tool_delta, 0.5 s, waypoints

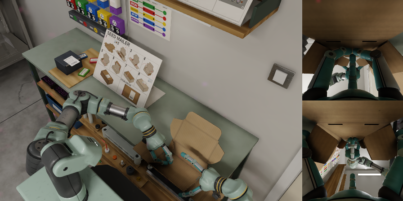R 161 1044 585, -66 44 60, -75 -45 -49, 142, tips 0 -101 134, 89 51 134, -82 47 139. L 79 1088 661, 51 72 -47, 32 35 88, 6, tips 0 9 143, 8 -6 144, -12 -7 147. Base. Camera 1106, 0 72 69, 100 0 0

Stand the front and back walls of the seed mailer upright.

R497503490499499500500t500499499i503502497m520488507 L503500503500500500506t500505503i504498502m500500500 B500500500
